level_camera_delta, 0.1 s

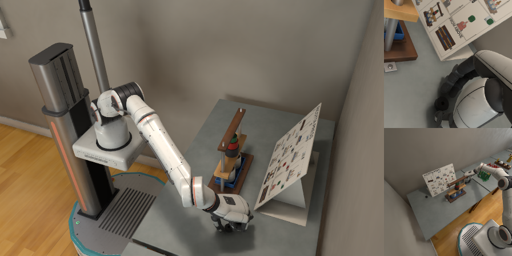R 94 1025 718, 0 100 0, 96 0 29, 40, tips 21 36 177, 34 97 178, 9 98 178, -14 57 94, -31 55 84. Base. Camera 1055, -3 62 78, 100 4 0

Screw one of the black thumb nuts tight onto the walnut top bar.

R499508500500500500493t500501500i500499500m500499500r499500500l501500500 B500500500
